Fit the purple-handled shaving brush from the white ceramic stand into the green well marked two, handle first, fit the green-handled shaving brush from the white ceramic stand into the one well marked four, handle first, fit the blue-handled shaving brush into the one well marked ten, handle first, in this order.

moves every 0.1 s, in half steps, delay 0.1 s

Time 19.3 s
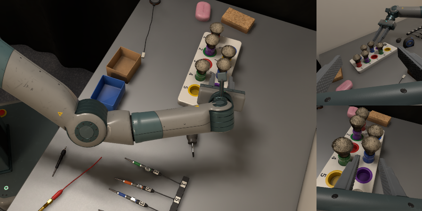C558 R560756434517553583598500480044e463720372 L502708519561527426422504437128e393741578

hold
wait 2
R501508516
R504518534
R508530556
R510536563
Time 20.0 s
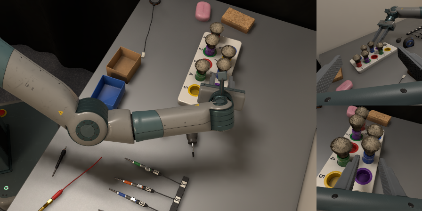C558 R561758437517553583598500480044e465720375 L502708519561527426422504437128e393741578

R508536560
R505528550
R502518532
R501508520
hold
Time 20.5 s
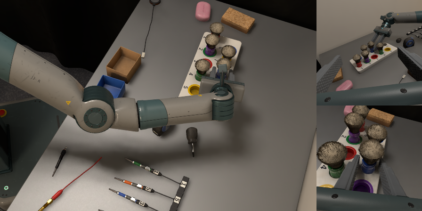C558 R563765448517553583598500480044e467720383 L502708519561526426422504437128e393741578

hold
hold
R496498500498500500460
R496498500500500500460
R496498500500500500468
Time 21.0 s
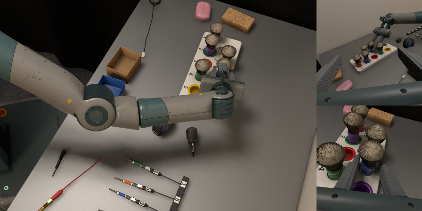C558 R563765449517553583598500480032e467720383 L502708519561526426422504437128e393741578

hold
hold
hold
R496480500
R496460500
R498438500
